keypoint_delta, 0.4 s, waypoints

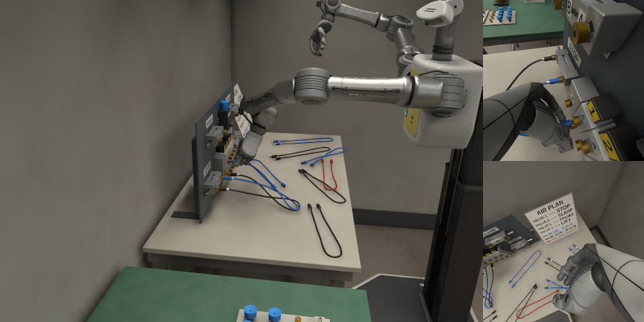R 358 253 2021, 0 66 -75, -51 64 57, 24, tips 15 30 134, 25 71 135, 6 70 135, -11 71 131. L -27 624 1552, -43 79 44, 14 -42 90, 0, tips 18 -40 122, 19 -62 123, 7 -49 67, -11 -47 60. Base. Camera 759, 0 37 93, 100 0 0

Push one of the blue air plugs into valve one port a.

R499501500502496498498502503t500499499i500500500m500501500r500500500 L491498502500500500500500500t503473487i506525483m500500500r500500499 B500500500
